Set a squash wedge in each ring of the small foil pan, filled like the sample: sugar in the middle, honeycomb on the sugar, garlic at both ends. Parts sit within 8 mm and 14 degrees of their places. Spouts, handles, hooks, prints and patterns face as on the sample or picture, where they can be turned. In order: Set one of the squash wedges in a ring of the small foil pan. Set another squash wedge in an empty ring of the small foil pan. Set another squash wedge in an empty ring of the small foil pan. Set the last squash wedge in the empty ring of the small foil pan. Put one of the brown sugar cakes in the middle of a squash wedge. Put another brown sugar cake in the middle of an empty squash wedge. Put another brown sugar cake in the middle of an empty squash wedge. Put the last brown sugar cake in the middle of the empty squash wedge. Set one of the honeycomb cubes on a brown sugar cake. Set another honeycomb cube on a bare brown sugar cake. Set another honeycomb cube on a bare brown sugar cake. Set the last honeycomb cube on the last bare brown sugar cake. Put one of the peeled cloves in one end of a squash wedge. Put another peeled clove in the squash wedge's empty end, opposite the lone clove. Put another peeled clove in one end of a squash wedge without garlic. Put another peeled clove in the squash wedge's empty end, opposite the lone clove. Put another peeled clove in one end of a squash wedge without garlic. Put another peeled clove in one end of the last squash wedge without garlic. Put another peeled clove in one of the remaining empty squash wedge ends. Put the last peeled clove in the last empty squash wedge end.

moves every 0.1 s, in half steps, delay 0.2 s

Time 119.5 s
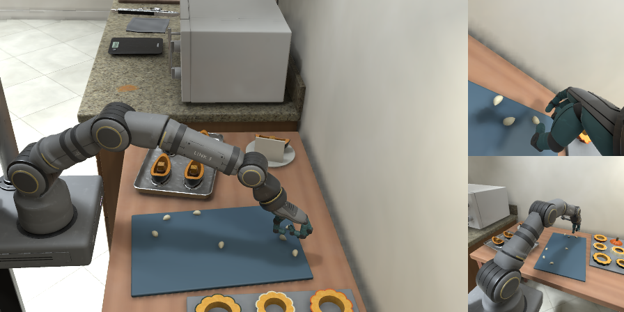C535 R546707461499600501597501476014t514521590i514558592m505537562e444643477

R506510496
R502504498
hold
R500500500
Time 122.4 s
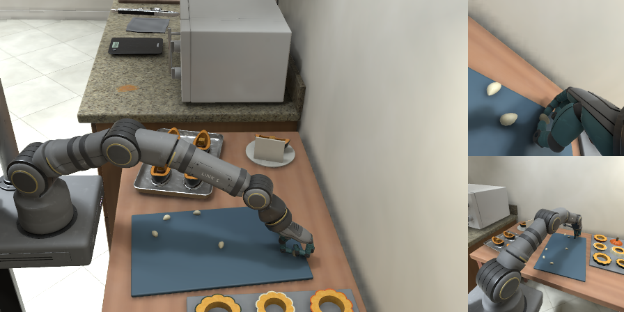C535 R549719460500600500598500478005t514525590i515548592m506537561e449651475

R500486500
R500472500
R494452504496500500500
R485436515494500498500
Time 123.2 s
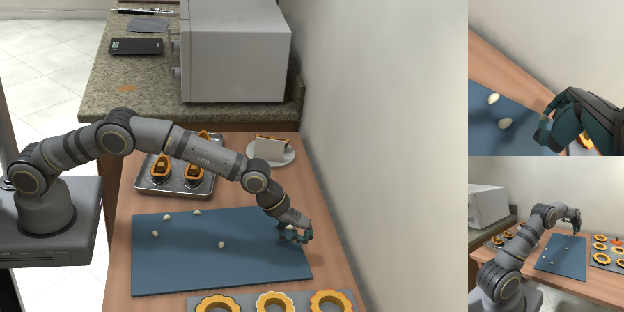C535 R546708463501600497598499478003t514526590i515548592m506537559e444643478

R409496591488500501500
R407500591488500501500
R407500593486500501500
R407500593486500501500
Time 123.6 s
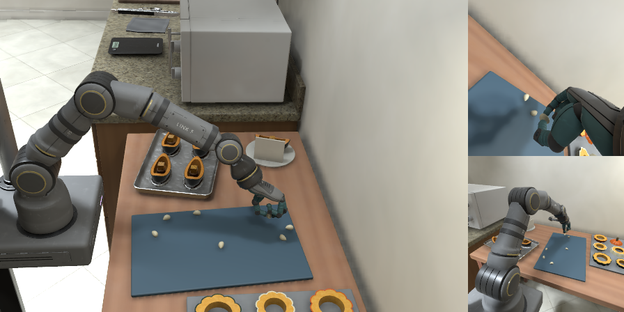C535 R531703478502599489598495479003t514526590i515548592m506537559e431628491

R409502593486500501500
R409502593486500499500
R409500593486500499500
R409500593486500499500
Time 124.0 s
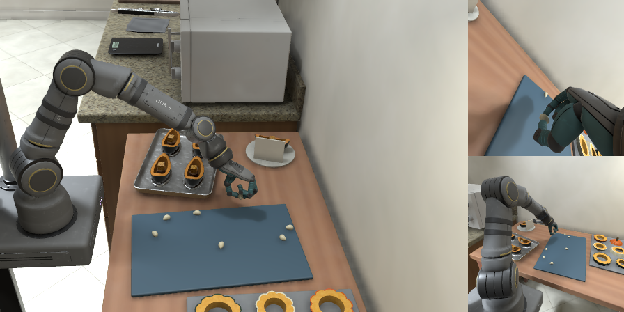C535 R513703495503598480598493479003t514526590i515548592m506537559e417621502

R409500591486500501500
R411504591488500501500
R420510580488500501500
R435518566490500499500
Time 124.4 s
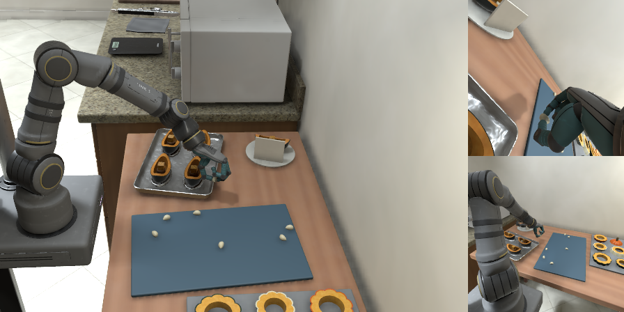C535 R496704512504596472598490480003t514526590i515548592m506537559e406618504

R458526542
R479528521496500500500
R494526506
R500522500
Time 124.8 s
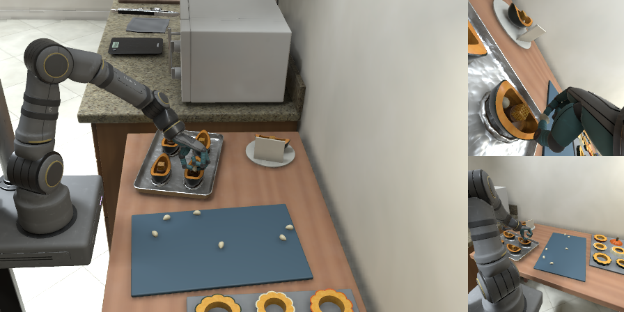C535 R483706525505594466597488481003t514526590i515548592m506537559e403618507

R500514498
R500508498e508502498
Re506500496
hold
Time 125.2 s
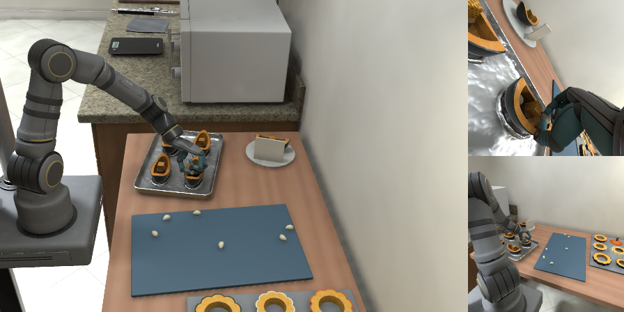C535 R482711526505593464598488481003t514526590i515548592m506537559e403620510

hold
Rt500501500
R502500498t500501500i500499500
Rt500499500i500501500
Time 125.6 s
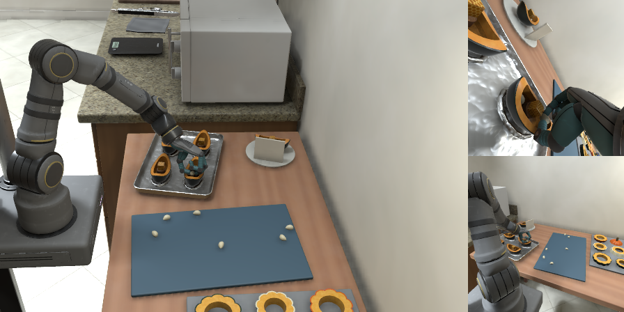C535 R482711526505593465598488481003t514526590i515548592m506537559e404620510

Rt500498500i500502500
Rt500497500i500502500
Rt500497500i500503500
Rt500499500i499505500m500500501
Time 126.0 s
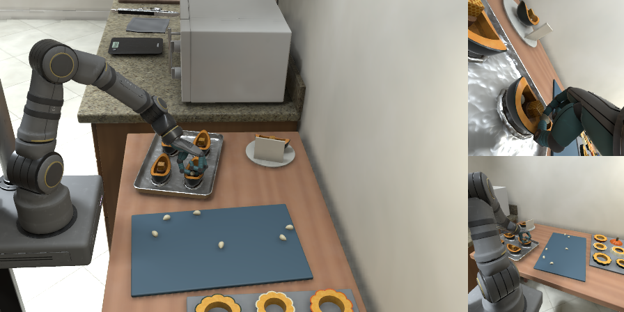C535 R482711526505593465598488481005t514525590i515549592m506537559e404620510

Rt500501500m500500502
Rm500500503
hold
Rm500500502
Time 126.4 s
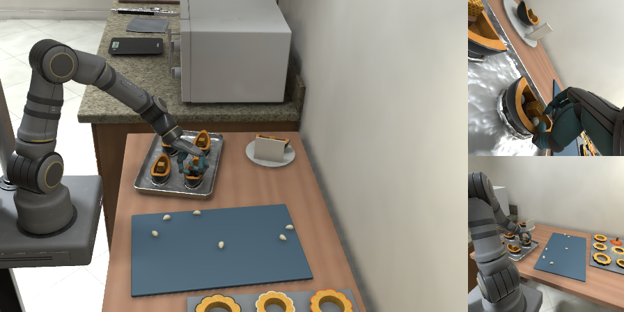C535 R482711526505593465598488481009t514523590i515553592m506537559e404620510

hold
Rt500498501i500502500
hold
R502496500
R502486498
R500474496502502500500
R495468484502510502500
R488466469504520502500t500498500i500502500
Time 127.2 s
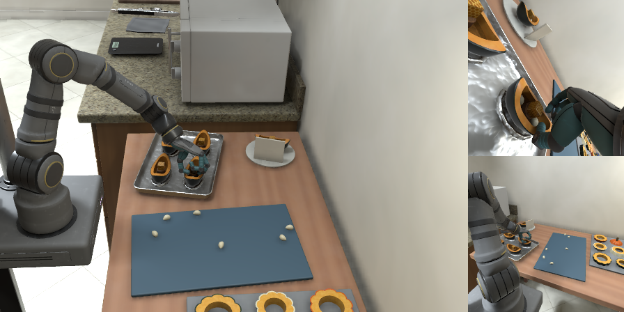C535 R483710526505593465598488481012t514522591i514556592m506537562e404619509

R479474447506532504500
R470482429508538504500
R466492420510542503500
R465496416510544503500
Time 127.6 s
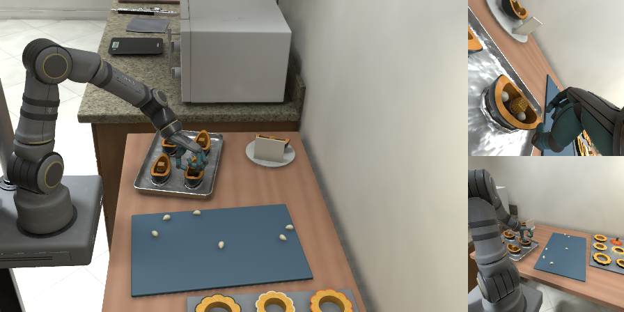C535 R480705521500594467595490471014t514521591i514558592m506537562e402617504

R463498414510544501500
R463500414510544501500
R465508414510544501500
R468514418510542499500
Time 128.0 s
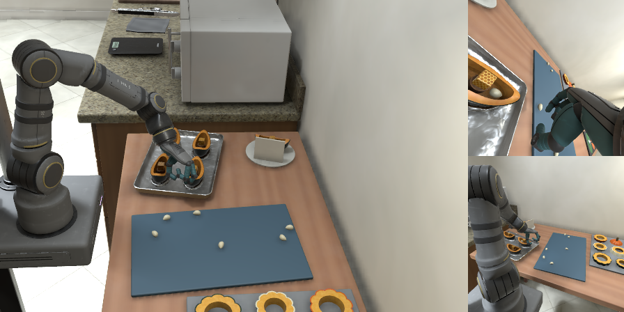C535 R473704506490596475584494445014t514520591i514558592m506537562e400615495

R474522427508538500500
R481528441506532500500
R490528460504524500500
R495524474502516500500
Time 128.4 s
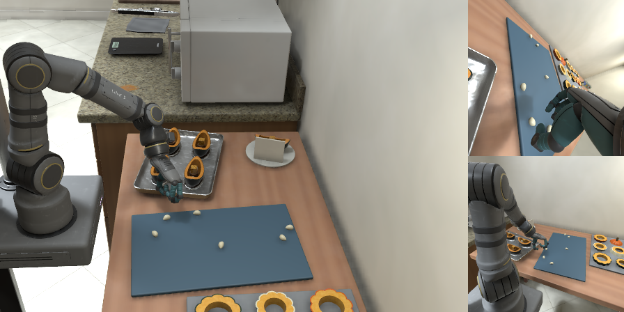C535 R467706491485598485566498425014t514520591i514558592m506537562e397614488

R497516486
R500510492
hold
hold
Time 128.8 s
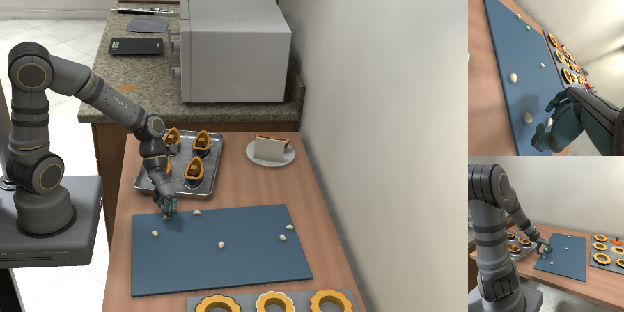C535 R465711486483598489556500417014t514520591i514558592m506537562e399615490

hold
R506508504
R512520507
R514528507
